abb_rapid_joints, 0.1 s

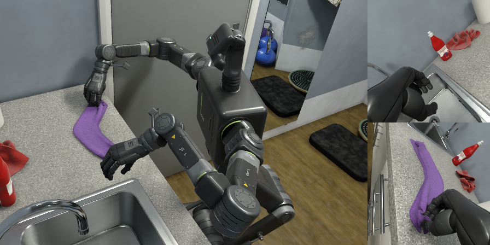R joints 61 71 -50 99 104 -68 -48, 469 -331 926, 11 -2 -99, 40 92 2, 4, tips 15 36 125, 21 56 124, 4 53 126, -13 49 122, -28 50 109. L joints 124 63 -96 136 64 -82 78, 432 216 1080, 25 1 -97, -97 -5 -26, 29, tips 15 -25 124, 21 -69 125, 4 -69 125, -13 -70 121, -28 -72 110. Torso joints 252. Base. Camera 482 992 1920, -23 -74 -64, -97 22 9
T_ROB_R: MoveAbsJ [60.6,71.4,-49.9,98.9,104.1,-67.8,-48.2], vmax, fine, tool0;
T_ROB_R: g_MoveTo 3.7;
T_ROB_R: Set_thumb [15.0,35.7,125.4];
T_ROB_R: Set_index [20.6,56.1,124.3];
T_ROB_R: Set_middle [4.0,52.6,125.8];
T_ROB_R: Set_ring [-12.7,49.5,121.7];
T_ROB_R: Set_little [-28.1,49.6,109.4];
T_ROB_L: MoveAbsJ [123.8,63.0,-95.8,135.9,63.7,-82.1,77.8], vmax, fine, tool0;
T_ROB_L: g_MoveTo 29.2;
T_ROB_L: Set_thumb [14.6,-24.9,124.0];
T_ROB_L: Set_index [21.2,-69.2,125.0];
T_ROB_L: Set_middle [4.0,-68.9,124.9];
T_ROB_L: Set_ring [-12.7,-69.8,121.5];
T_ROB_L: Set_little [-27.8,-71.8,109.6];
Set_torso [252.0];
Set_base [0.0,0.0,0.0];

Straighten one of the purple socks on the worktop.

T_ROB_R: MoveAbsJ [61.4,71.1,-50.0,98.9,103.6,-69.0,-47.4], vmax, fine, tool0;
T_ROB_R: g_MoveTo 0.0;
T_ROB_R: Set_thumb [16.0,49.2,121.0];
T_ROB_R: Set_index [20.6,54.6,123.8];
T_ROB_R: Set_middle [4.0,49.3,123.8];
T_ROB_R: Set_ring [-12.7,49.2,121.7];
T_ROB_R: Set_little [-27.1,50.2,109.4];
T_ROB_L: MoveAbsJ [123.8,63.0,-95.8,135.8,63.7,-82.2,77.7], vmax, fine, tool0;
T_ROB_L: g_MoveTo 29.6;
T_ROB_L: Set_thumb [14.7,-24.6,124.1];
T_ROB_L: Set_index [21.1,-69.4,125.0];
T_ROB_L: Set_middle [4.0,-68.5,124.8];
T_ROB_L: Set_ring [-12.7,-70.0,121.4];
T_ROB_L: Set_little [-27.7,-71.7,109.6];
Set_base [0.0,0.2,0.0];
